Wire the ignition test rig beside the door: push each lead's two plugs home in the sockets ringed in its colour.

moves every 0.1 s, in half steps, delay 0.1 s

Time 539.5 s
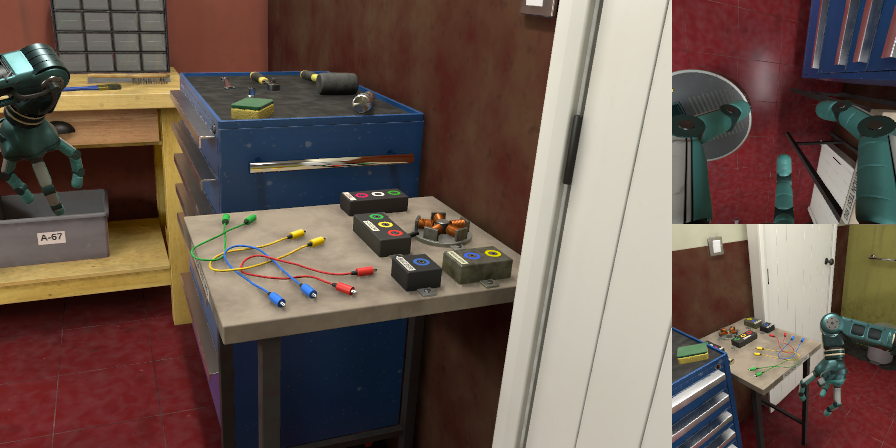C521 R375593524514595529599488490078t500452653i540523653m460523653e337540463

R485482495506508502500t500505499i496497499m504497499
R494494498t500499500i507504501m493504501
hold
Rt500496501
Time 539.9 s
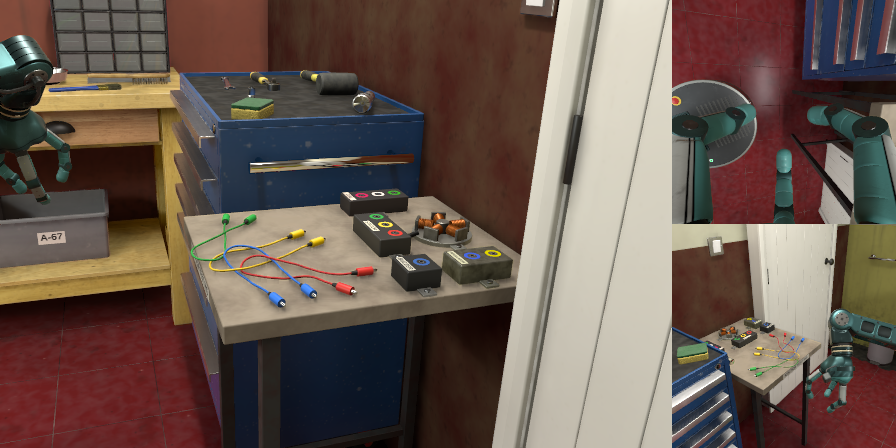C521 R373590523514594531598490485066t500456652i535520652m465520652e333539459

hold
B503500496
B512500487
B524499473
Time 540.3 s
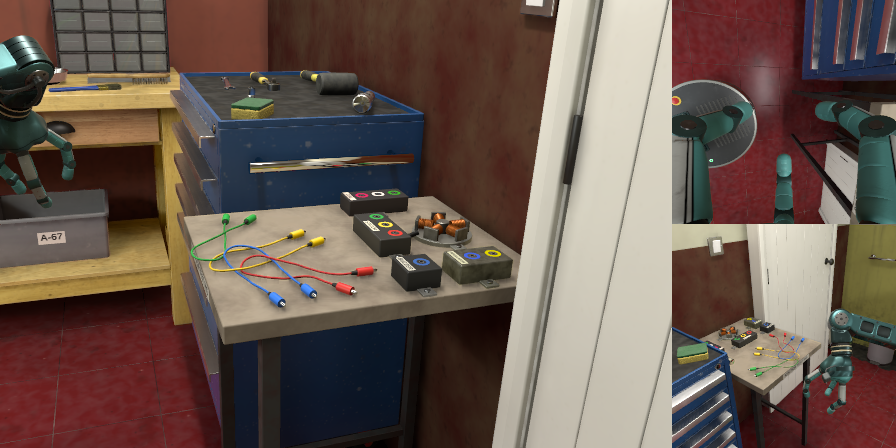C521 R374590523515594531598490484076t500454652i540523652m460523652e333539459

B535499460
B544498450
B552497442
B559497435
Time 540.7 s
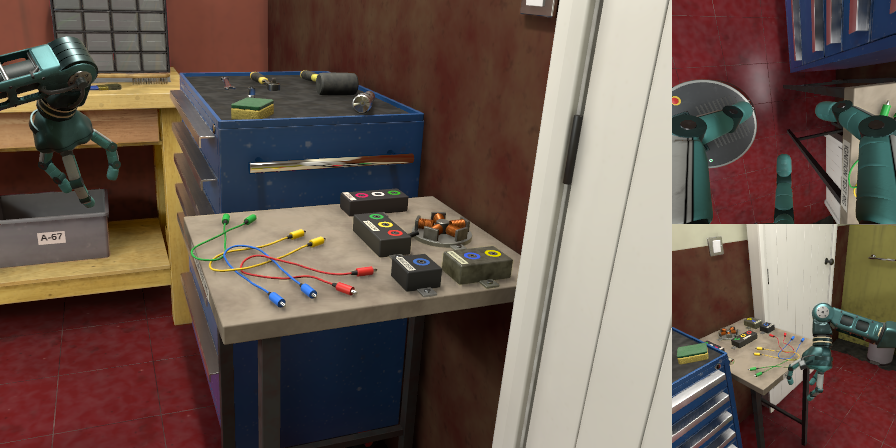C521 R396590526519594529595490472076t500454652i540523652m460523652e345539466

B563496431
R502500498 B564496428
B563496429
R502500498 B560496433
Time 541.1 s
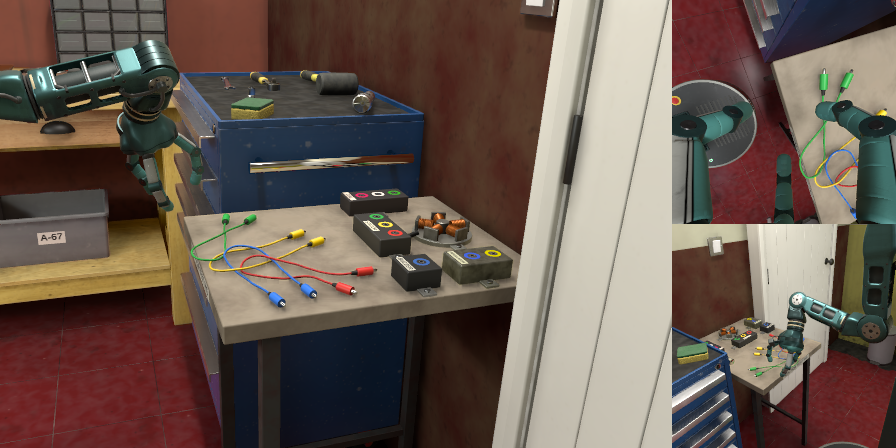C521 R433590525524594524587490452076t500454652i540523652m460523652e371539477

B556496437
B549497446
B540498457
B530498468
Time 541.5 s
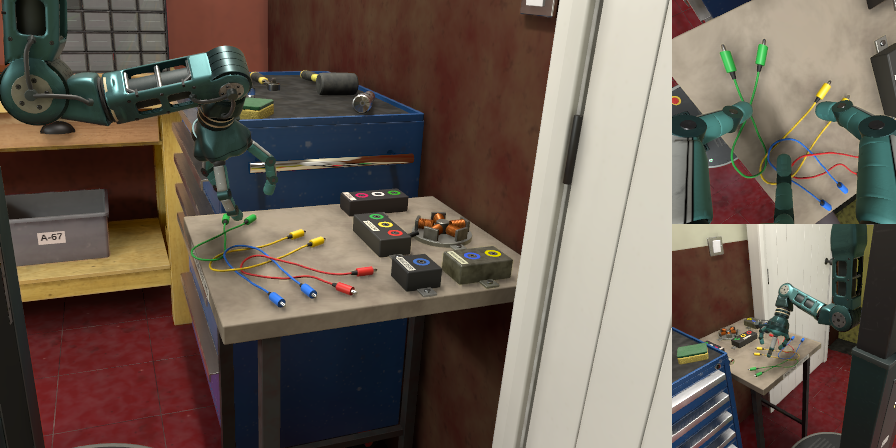C521 R465590516528594519577490437076t500454652i540523652m460523652e395539481

B519499479
R494498501
hold
hold
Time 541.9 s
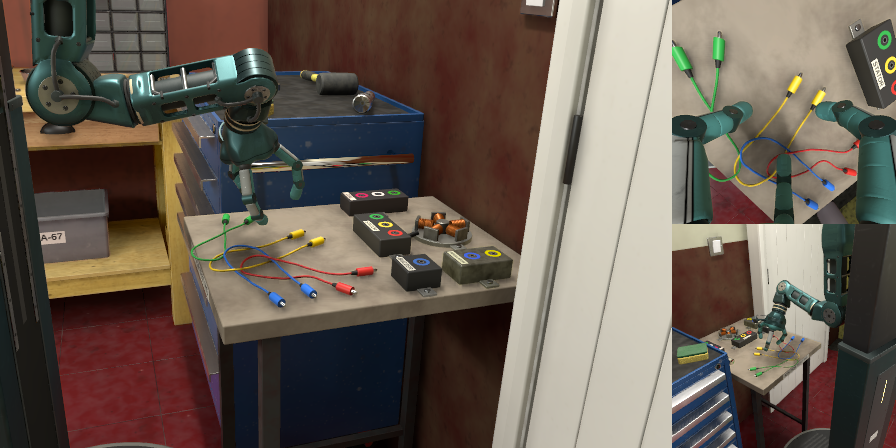C521 R473590513529594518574490433076t500454652i540523652m460523652e404539482

hold
hold
hold
hold
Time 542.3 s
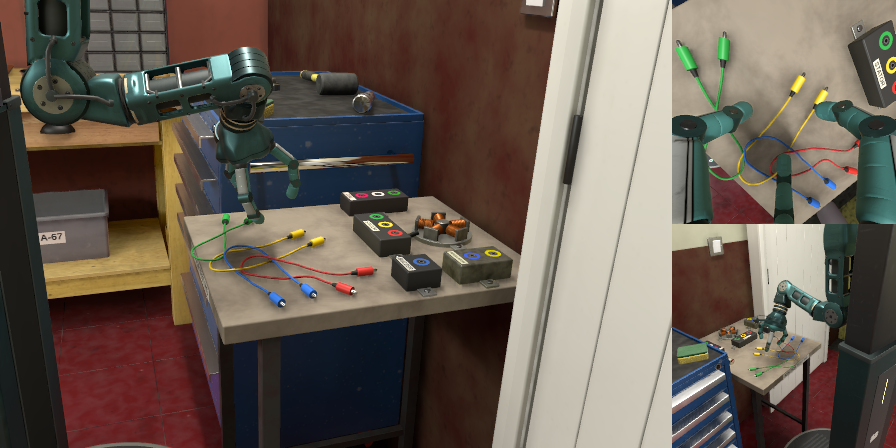C521 R472590513529594518574490433076t500454652i540523652m460523652e404539482

hold
hold
hold
R505502497503494495500t500503500i498499500m502499500
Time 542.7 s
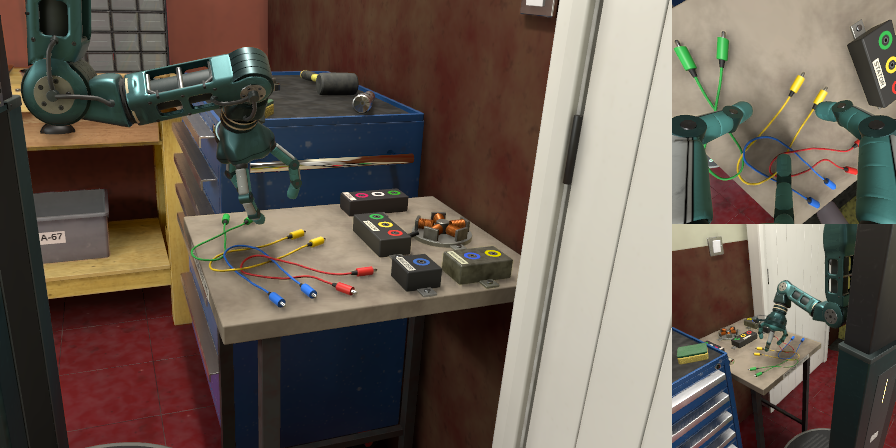C521 R472590513529594518573490433076t500454652i540523652m460523652e404539482

R513504493505488488500t500508500i493496500m507496500
R517506487506482484500t500512500i490494500m510494500
R521506484507478480500t500512500i490494500m510494500
R523506484509478477500t500512500i490494500m510494500
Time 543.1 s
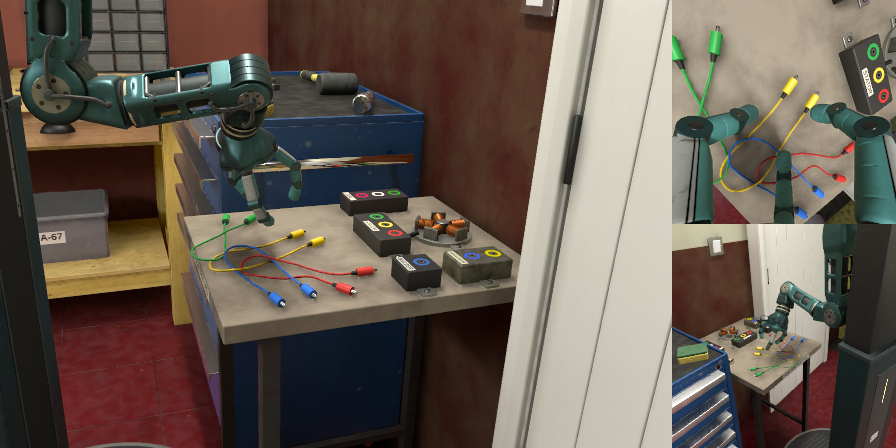C521 R475590512534591523578486439063t500461653i535520652m465520652e403539482

R525506483509478477500t500512500i490494500m510494500
R525510483509476479500t500512500i490494500m510494500
R523514486507476480500t500505500i491495500m509495500
R518522489507480480500t500504500i496498500m504498500
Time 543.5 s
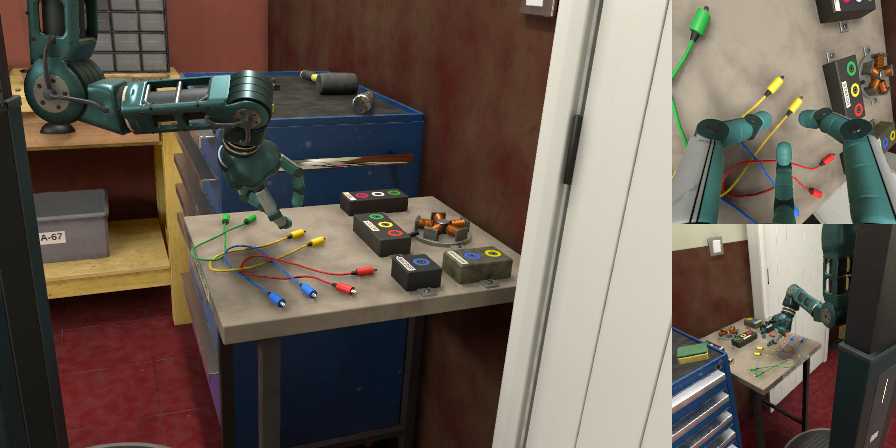C521 R480592509544582537585477452035t500476653i523513652m477513652e405539484

R514526490506484482500t500501500
R511526493503488487500t500508497i492496496m508496496
R507522496502490491500t500501500i498499500m502499500
R501514498t500506498i493496497m507496497
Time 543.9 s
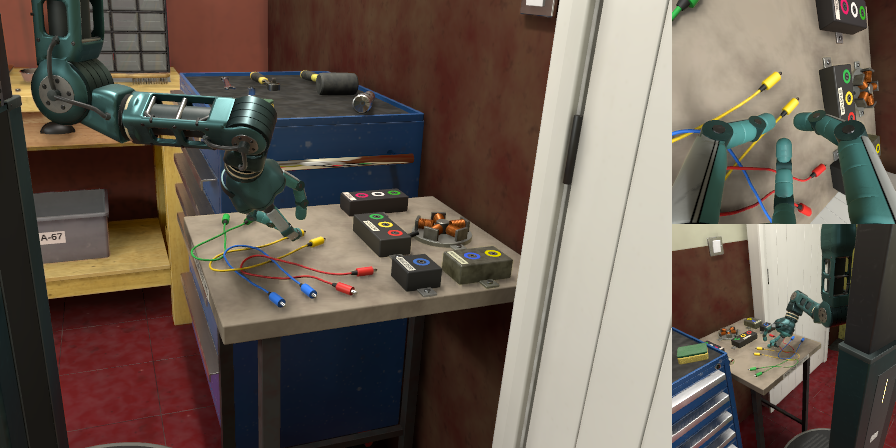C521 R484597507548574546586467462024t500480652i518510652m482510652e407540484

Rt500511495i487493493m513493493
R500500500500500500500t500498501i502501502m498501502
hold
Ri509505505m491505505
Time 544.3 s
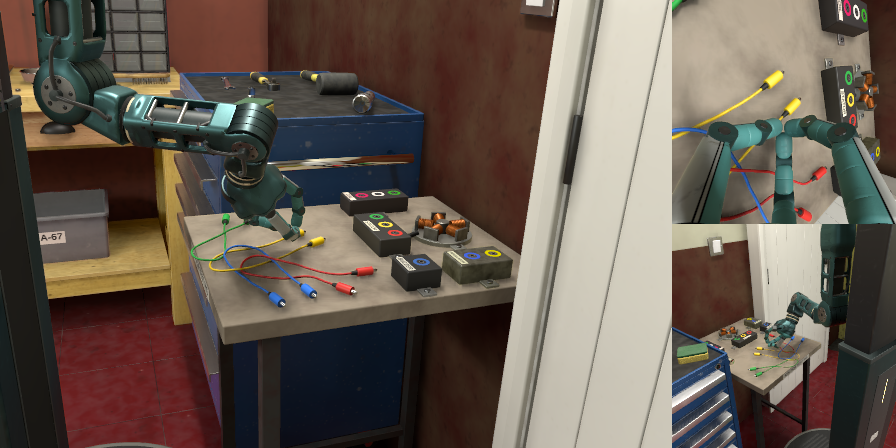C521 R484599507549573548587466464009t500486650i511506649m489506649e407540484

R501500502
R508502508
R519506516
R531510525
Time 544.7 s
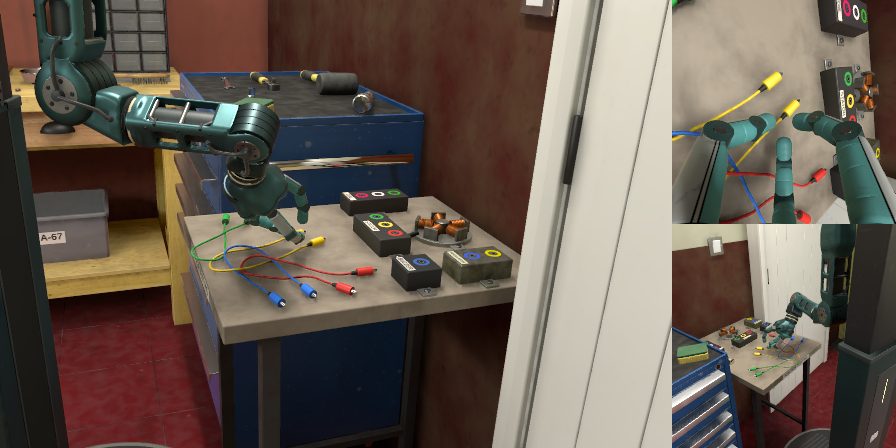C521 R486599508549573548587466464022t500481653i517510652m483510652e408540484

R539510529
R534508526
R523508519
R511512510
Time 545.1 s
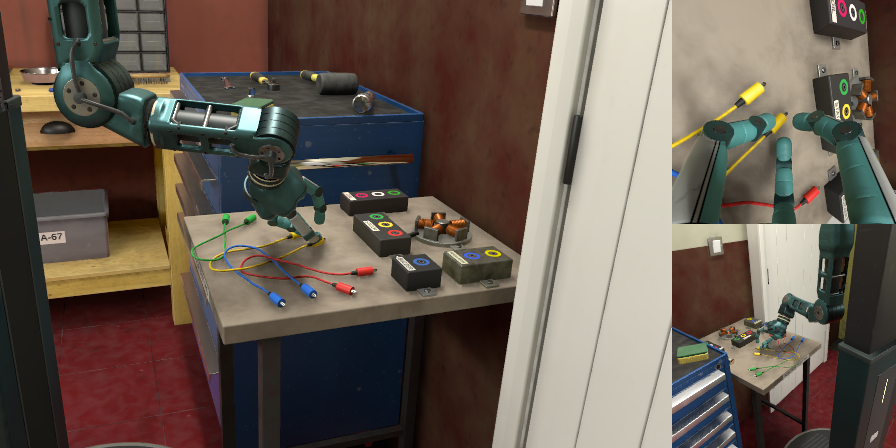C521 R493601514549573548587466464023t500481653i517510652m483510652e415540483

R502518501
R500518500
R500514500
R500508500
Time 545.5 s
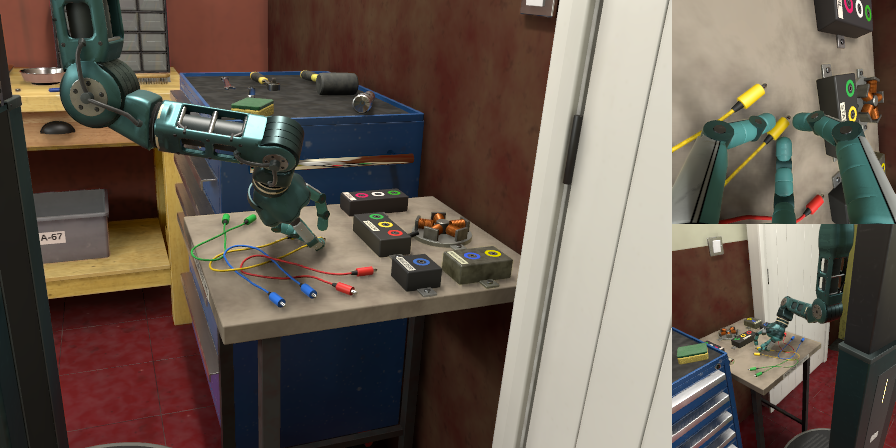C521 R494605514549573548587466464023t500481653i517510652m483510652e417540483

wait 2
Rt500504500i496498500m504498500
Rt500503499i496498498m504498498
Rt500504498i494497497m506497497
Rt500504498i494497497m506497497
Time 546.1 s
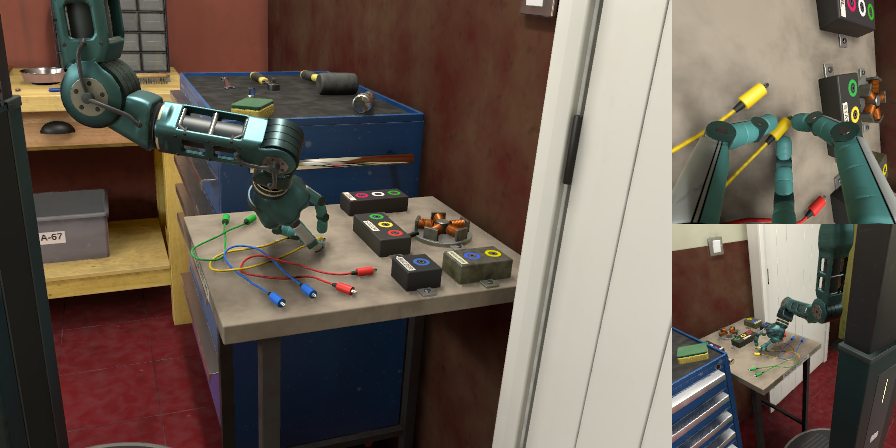C521 R494605514549573548587466464017t500484652i515509652m485509652e417540483

Rt500502499i497499499m503498499
Rt500502500m502499500
hold
hold
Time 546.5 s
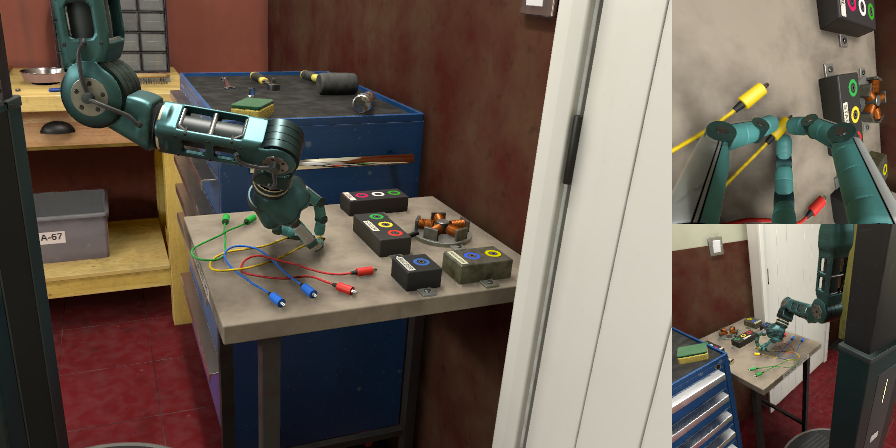C521 R494605514549573548587466464012t500484651i510506650m487508651e417540483

Ri500500501
Rm503498499
R500494500
R500486500501504502500t500502499
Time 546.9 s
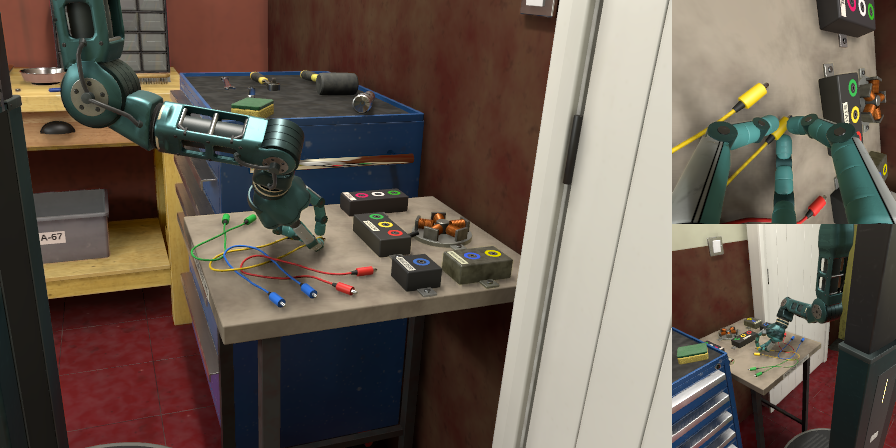C521 R494605514549573548587466464012t500485652i511506651m487508652e417540483

R502472499499508502500t500503499
R503454497499514504500
R507446494500522506500
R512450491499530511500
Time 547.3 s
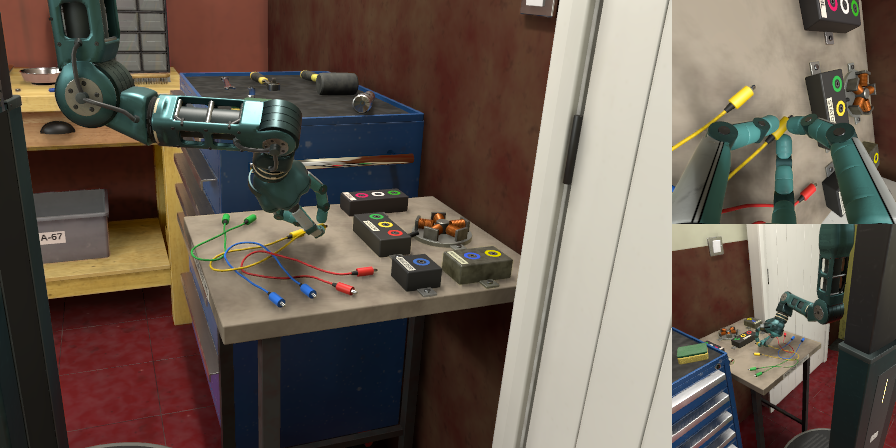C521 R494599514550574544585467459012t500485652i511506651m487508652e415540483

R515462488499536513500
R519476485499536511500
R520484482501536510500i499499499m504497498
R520486482503536512500
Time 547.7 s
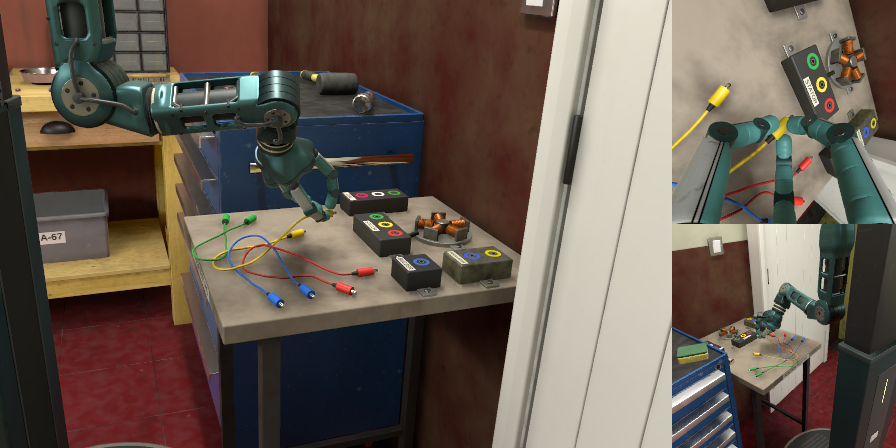C521 R497591511553579530575474439012t500485652i511506651m487508652e414540483

R518486483503536512500
R516488483503536512500t500503499
R514488484504536514500
R514488484504534514500
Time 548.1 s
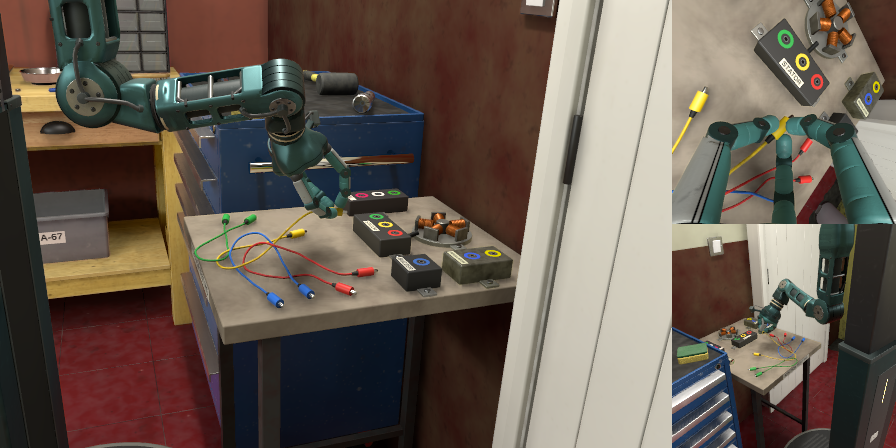C521 R501588506552584517557481420011t500485652i510506650m487507652e415540483

R513490486505534511500i499499500m504497498
R513492486505536511500
R511492487507536513500
R511492487507534513500t500504499m505497498
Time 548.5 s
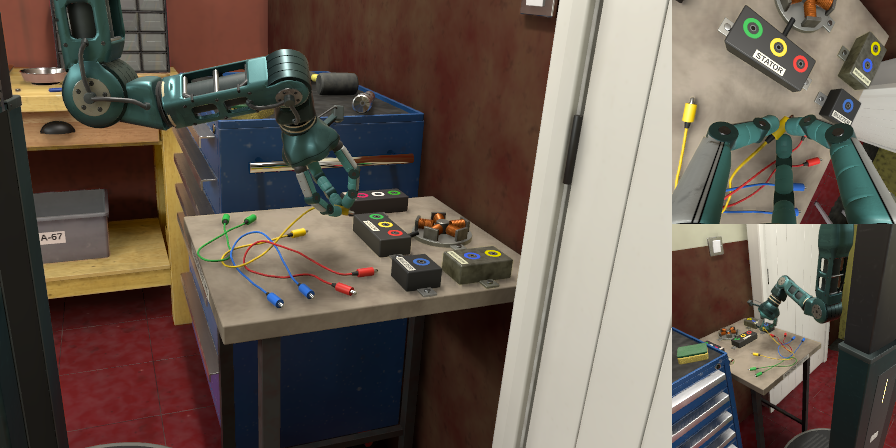C521 R504585503546589506532490406010t500485652i509505650m487507652e418540483

R511494487507534513500
R511494487510534514500
R512496489512534513500
R510498489511534512500
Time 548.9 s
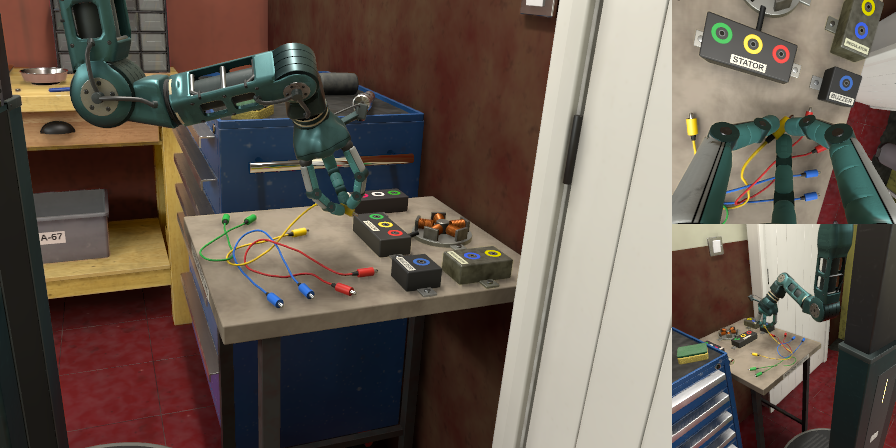C521 R506584500539592502510498401010t500485652i509505650m487507652e420540483

R508498492511534512500t500503498i501500500m504497498
R510498491512534513500t500502499i501501501m503498499
R511498493512532513500
R509500494513532511500t500503499i499500500m504497498
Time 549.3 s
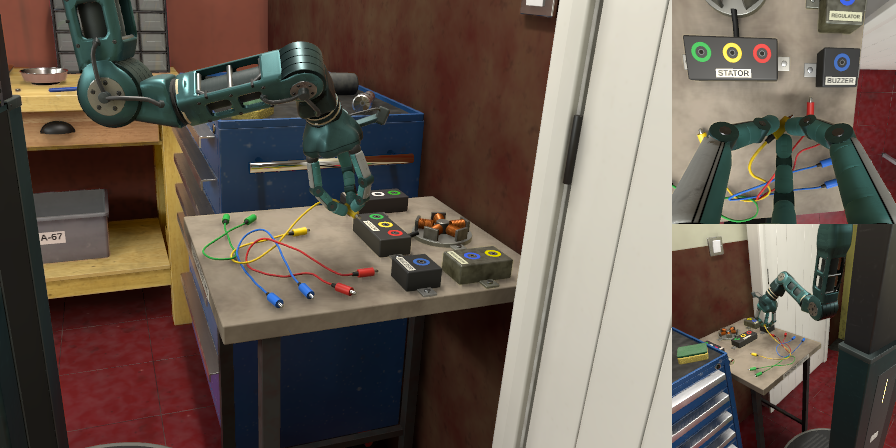C521 R509584498528596501480507402010t500485652i509505650m487508652e423539483

R509502494515532511500t500504498m505497497
R511502495516532512500t500503499i499500500m504497498
R511502495516532512500i501500500m503498498
R509504496516532512500t500502499
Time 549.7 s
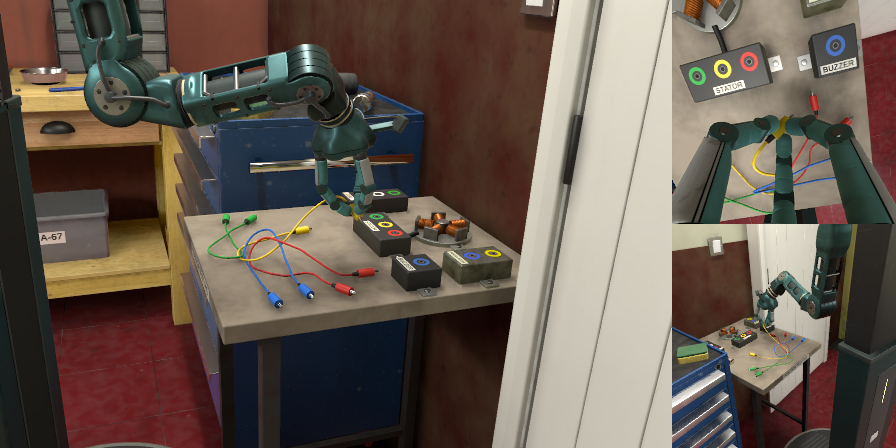C521 R511584497520598507456515411010t500485652i509505650m487507652e426539482

R512504497517532510500m502498499
R512504497517532510500i501501501m502498499
R512504499519530511500t500504498i499500500m504497498
R512506499519530511500m505497497
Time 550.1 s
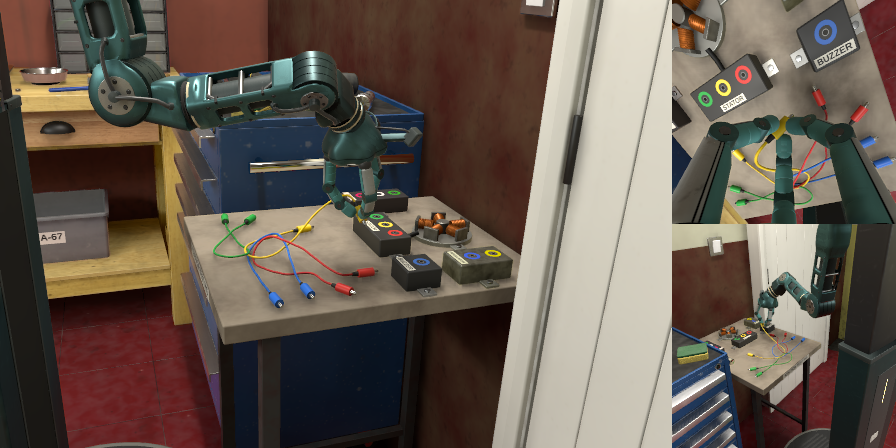C521 R513585496514598516435521427011t500485652i510506651m487508652e428539482

R514506498519530510500t500504498i498499498m506496497
R514506498521530509500i498499499
R514506498521530509500
R514506498521530509500
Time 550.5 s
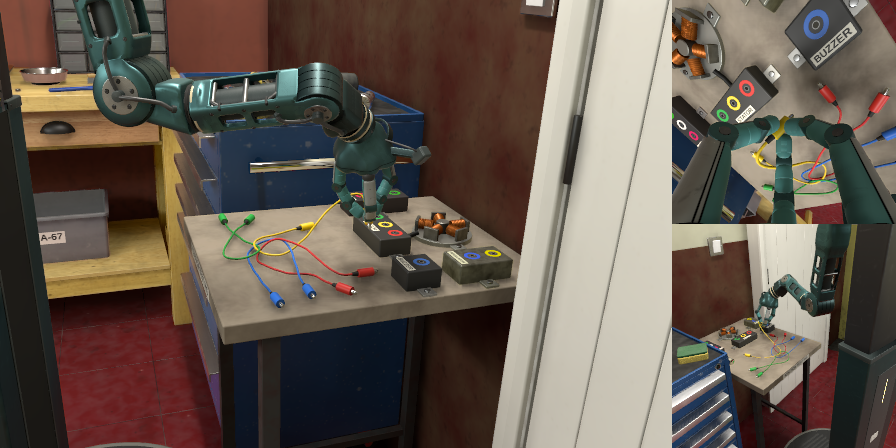C521 R516587496511595528418525448009t500485652i508505650m488507652e429538481

R514512498523528509500
R514524498523528509500
R512538499520524507500
R506550500516518506500
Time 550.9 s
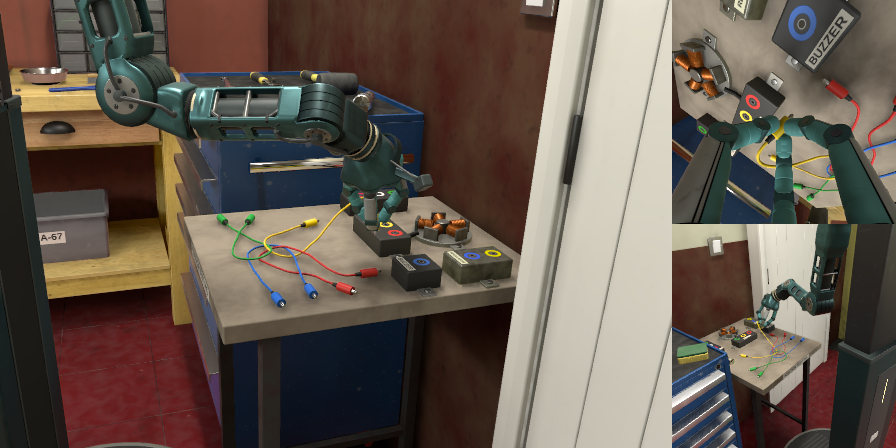C521 R519591496512590542408526471009t500485652i508504650m488507652e431538480

R502552499511514503500
R502542499506508500500
R502528499502504501500
hold
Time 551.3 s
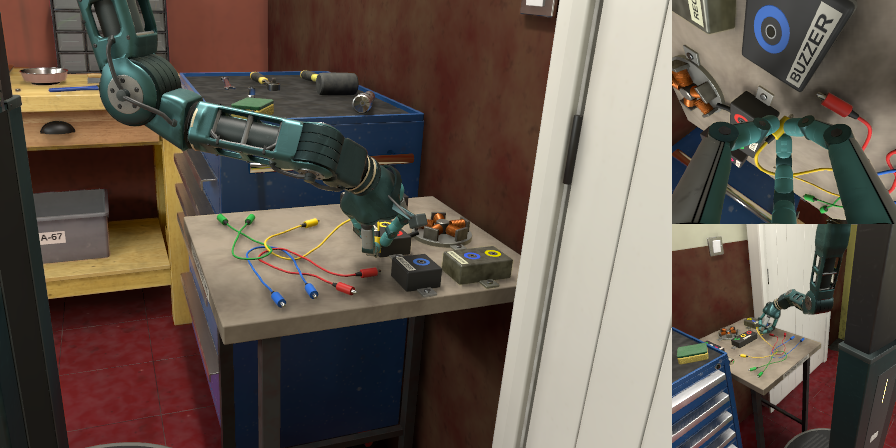C521 R520601497513587548405525481009t500485652i508504650m488507652e432538479

hold
R498500501
hold
hold
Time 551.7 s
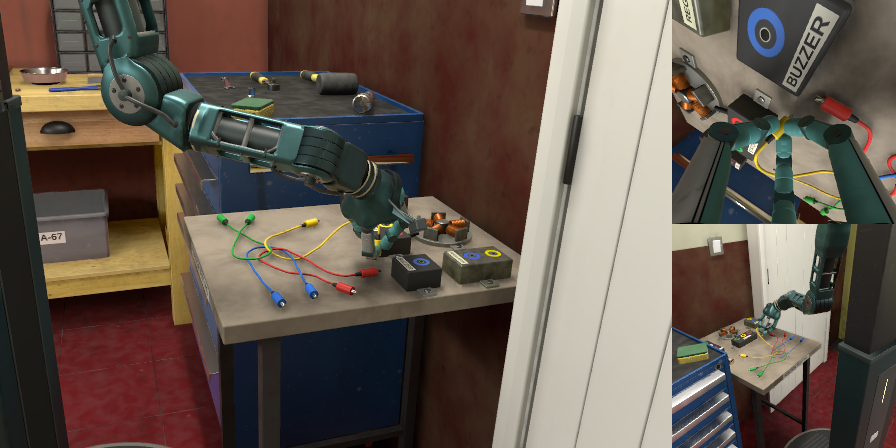C521 R520601497513587548405525482009t500485652i508504650m488507652e433538479

R502500508494500502500t500504499i501500500m504497498
R504500515490500503500t500503499i502501501m503497499
R505500517488500503500t500502499m502498499
R506500515486500504500t500502499i502501501m502498499
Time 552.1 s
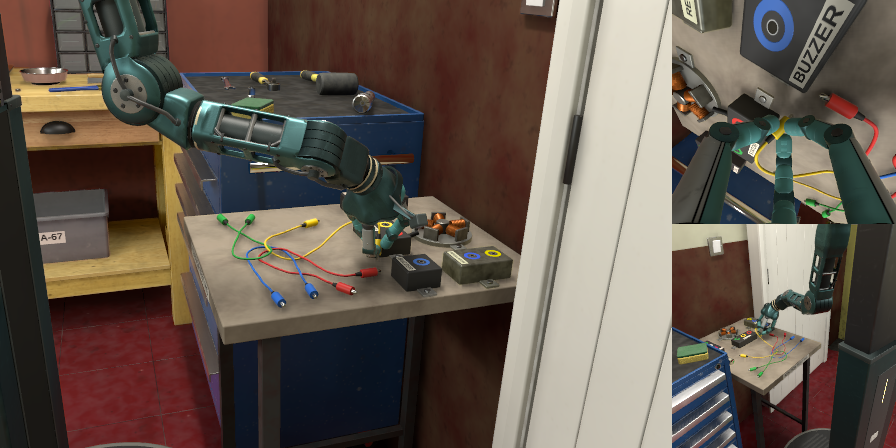C521 R520602498512589544405523481010t500485652i509505650m487507652e433538480

R506500515488500503500i502501501m502498499
R506500517492500502500m502498499
R508500516492500502500t500499501
R508502514492500502500i501501501
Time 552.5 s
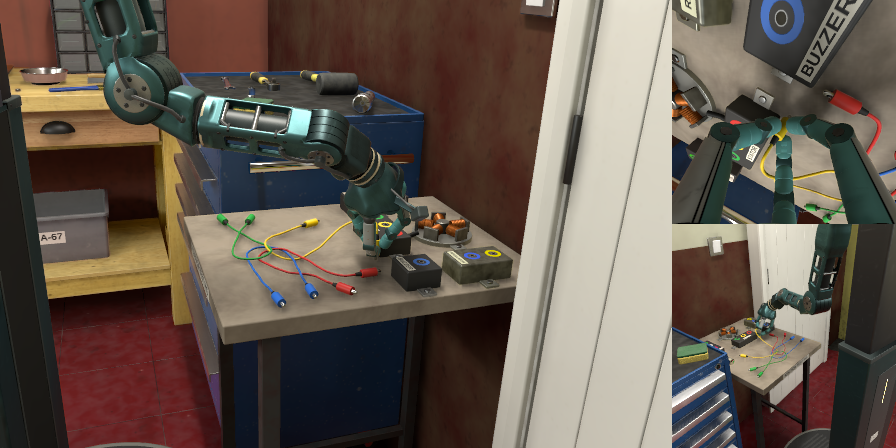C521 R520602500510593536404519479012t500488651i510506651m484509654e433538481

hold
hold
R506500507500500500500
R509500510t500498501m505498498
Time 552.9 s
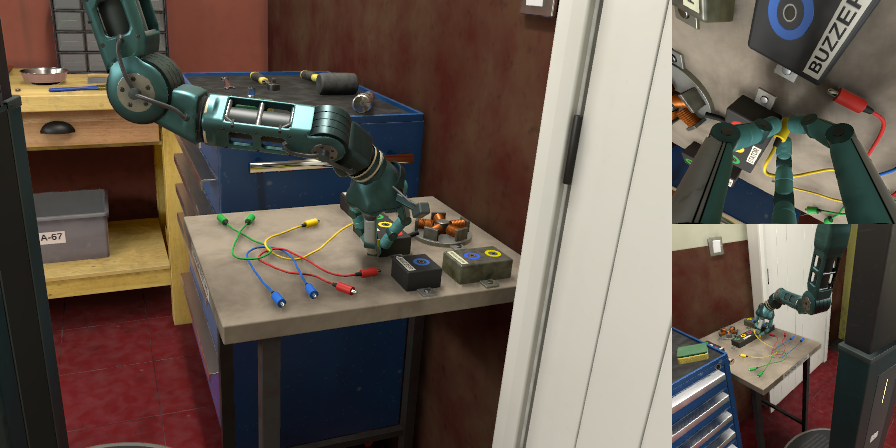C521 R521602501509594533404517478013t500488651i511507652m484509654e434538482

hold
R507500511i501500500m505497498
hold
hold
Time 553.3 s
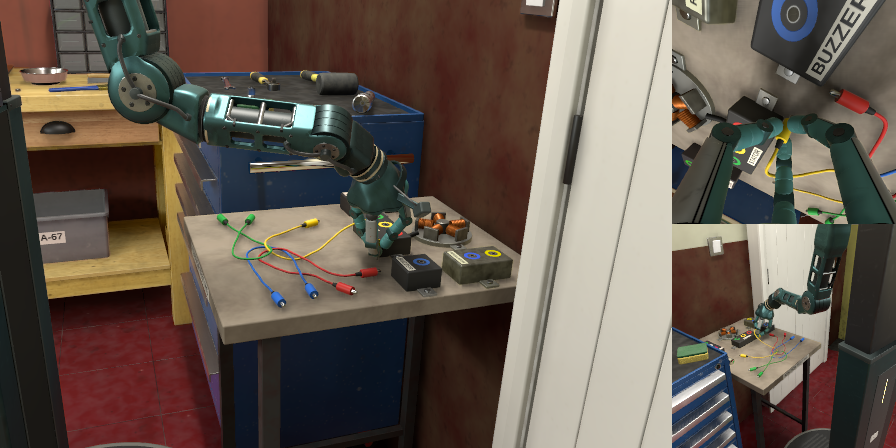C521 R521602501509594532404517478013t500490650i512507652m483510654e434537482

R507498513
R510498514
hold
R508498514
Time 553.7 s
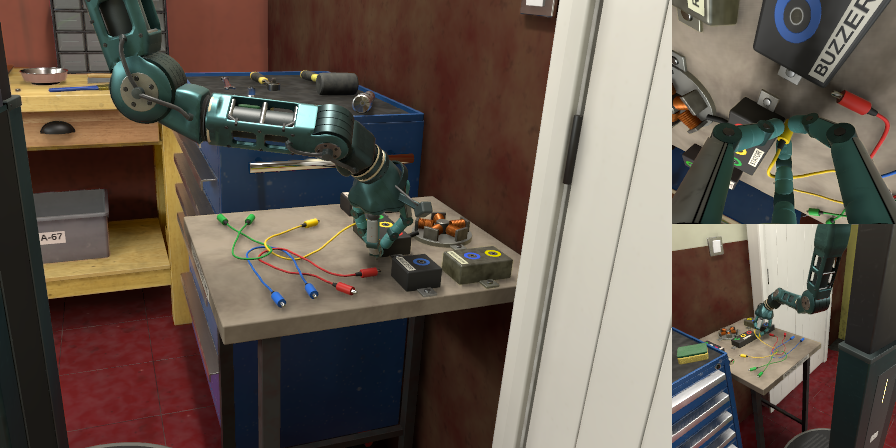C521 R522602501509594532404517478012t500491650i512507652m483510654e435537482

hold
hold
R505496511t500497502i496498498m509495496
R504494509t500506497i484491491m522488488
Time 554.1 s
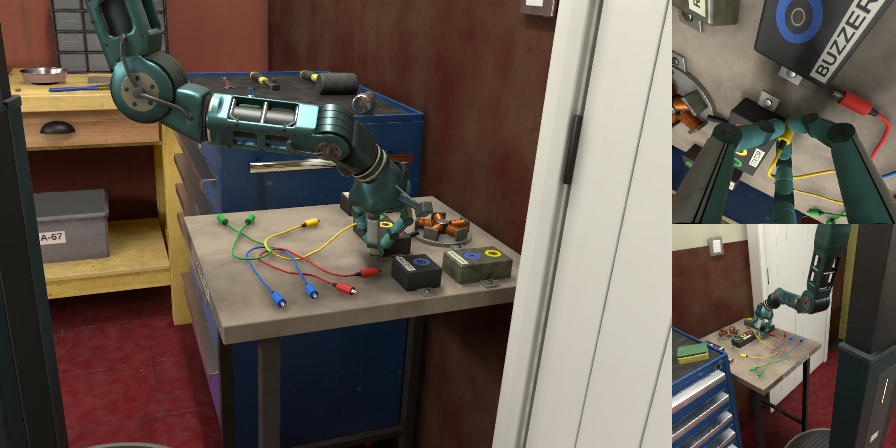C521 R522602501509594532404517478012t500492649i512507652m482510654e435537482

R502486501t500517489i472484478m534480475
R499474496t500525482i464479467m541476463
R498454500502498500500i464479466
R503442512505492503500
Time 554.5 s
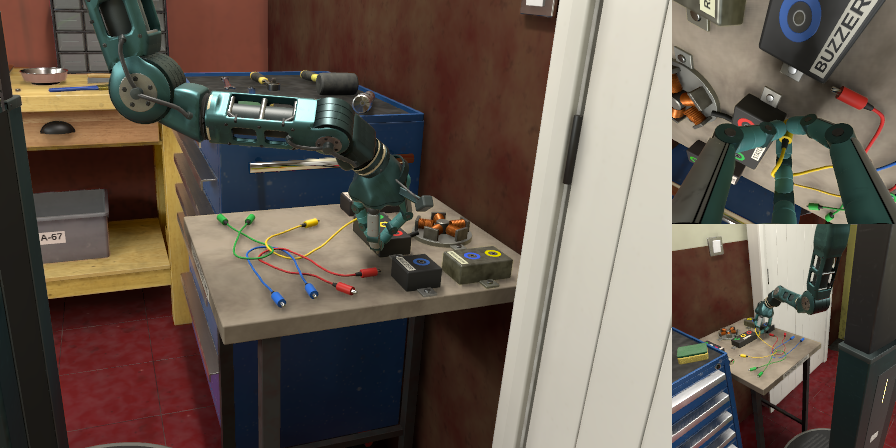C521 R521599501509594533404517478006t500494648i510506651m486508653e434538482

R511450543508482506500i465480467
R516470572509474510500t500520486i467481471m538478468
R517486574509474510500t500515490i473484478m532481475
R514494561508478508500t500518488i470482474m536479471
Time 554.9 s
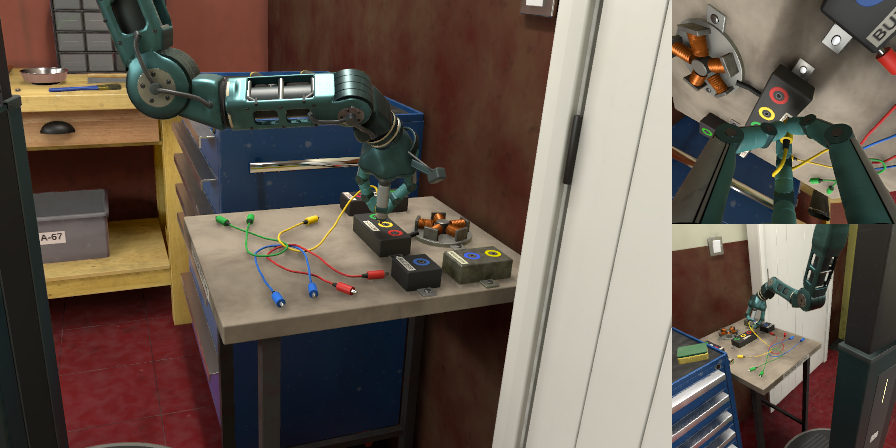C521 R523590512499593538407513465006t500494648i510506651m486508653e440536483

R508500546508484506500m535480472
R504504530505490503500t500514491i474485479m531482477
R502504514502496501500
R501500504i474485480
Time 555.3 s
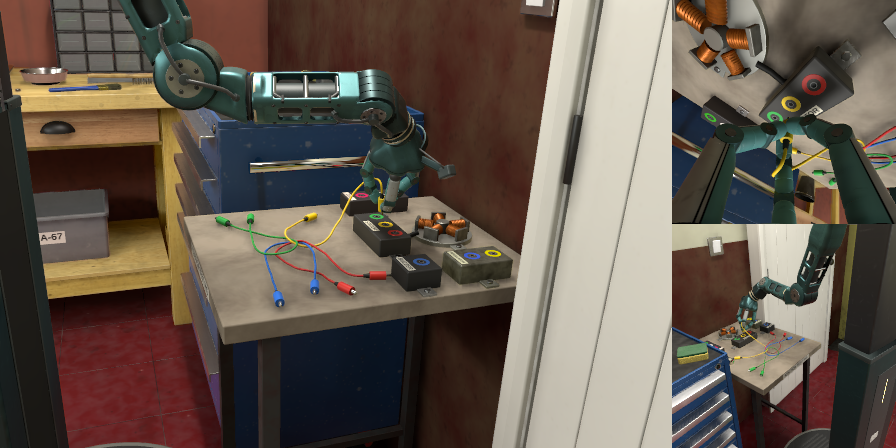C521 R525590521491591541411511456006t500494648i510506651m485508653e448533485

hold
R500500500
hold
R502504501495500503500
R507508502487500505500
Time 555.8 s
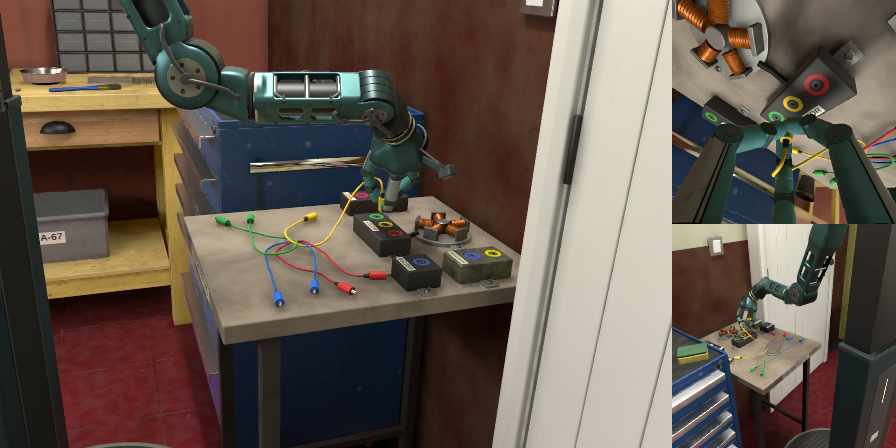C521 R525590521491591541411511456006t500494648i510506651m486508653e449533485

R507508502483500506500
R507508502483500506500
R507510502484500508500
R507508502485500506500
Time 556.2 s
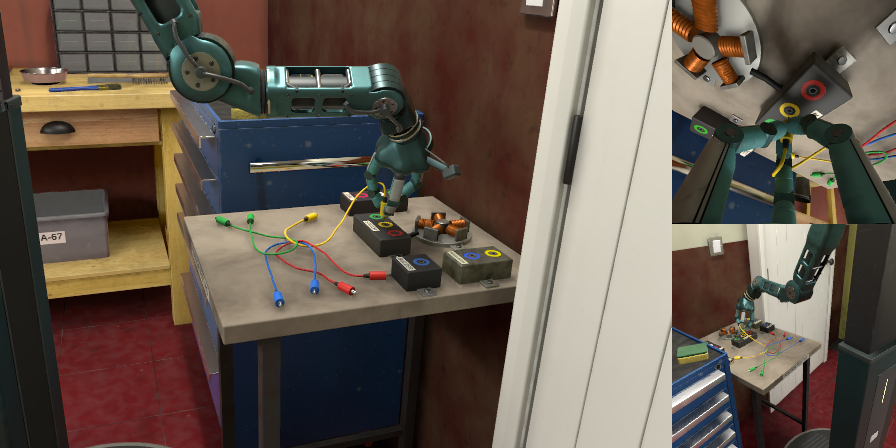C521 R526592521486594530411501455006t500494648i510506651m486508653e453531488

R504508501490500503500
R502510499496500501500
R500512500
R500512500
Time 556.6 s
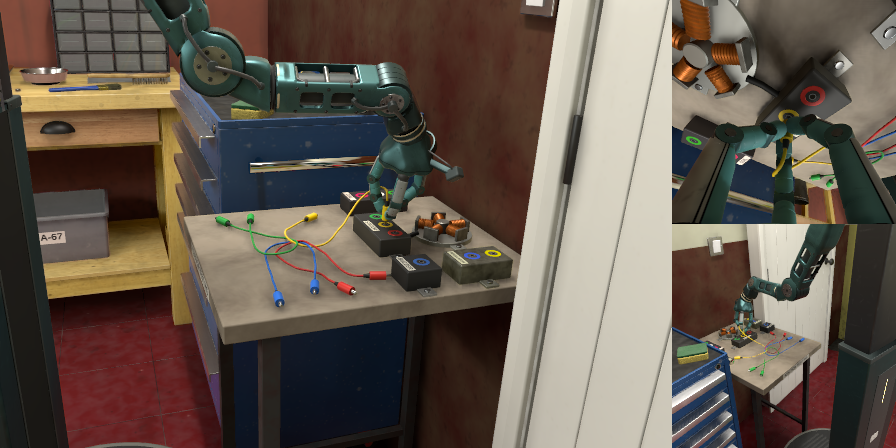C521 R527594521484596524411496455006t500494648i510506651m486508653e456529490

R500512500
R498514501t500516490i473484478m533481475
R498518501t500518488i469482474m536479471
R498520501t500521485i467481469m539478466
